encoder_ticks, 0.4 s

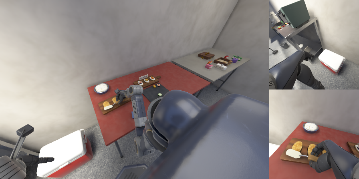R joints 11 15 26 108 19 -86 3, 473 -341 69, 19 37 -91, 88 -48 -1, 15, tips 15 31 124, 23 61 125, 5 61 126, -10 43 56, -22 41 51. L joints 37 89 -91 125 51 -102 132, 433 131 173, 18 -21 -96, -73 -68 1, 96, tips 15 12 123, 21 -106 124, 4 -106 125, -13 -107 122, -28 -104 102. Torso joints 496. Base. Head -51 43. Camera 85 -65 623, 46 -57 -68, -78 -63 0
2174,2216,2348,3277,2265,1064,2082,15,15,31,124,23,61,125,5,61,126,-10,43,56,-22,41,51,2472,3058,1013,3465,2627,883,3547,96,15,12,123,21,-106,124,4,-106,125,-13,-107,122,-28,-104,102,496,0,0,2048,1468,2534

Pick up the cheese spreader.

2170,2233,2342,3218,2249,1110,2080,0,17,50,118,22,51,122,5,50,120,-11,42,56,-22,41,51,2472,3058,1013,3465,2627,884,3547,96,15,12,123,21,-106,124,4,-106,125,-13,-107,122,-28,-104,102,496,0,0,2048,1469,2534
